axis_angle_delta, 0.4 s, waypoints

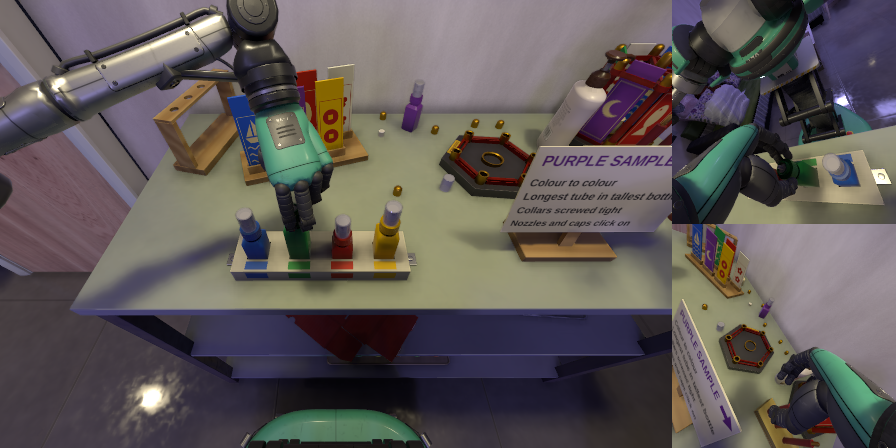R 539 -526 1050, -1 1 -100, 87 49 0, 38, tips 15 20 124, 23 73 125, 6 73 125, -10 40 66, -21 39 60. L 418 62 930, 0 0 -100, 92 40 0, 24, tips 15 -26 125, 24 -65 126, 5 -66 126, -10 -43 56, -22 -42 51. Base. Head 0 40. Camera 169 0 1222, 62 0 -79, 0 -100 0

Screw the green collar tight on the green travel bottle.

right position: 0.0 0.0 0.0; gripper: 3.8; thumb: 0.0 0.0 0.0; index: 0.0 0.0 0.0; middle: 0.0 0.0 0.0; ring: 0.0 0.0 0.0; little: 0.0 0.0 -0.1
left position: 0.1 0.1 -0.1; rotation: 0.00 -0.01 1.00 34.8; gripper: 3.7; thumb: 0.0 0.5 0.0; index: 0.0 -0.8 0.0; middle: 0.0 -0.7 0.0; ring: 0.0 0.1 0.2; little: 0.0 0.0 0.3
base: 0.0 0.0 0.0
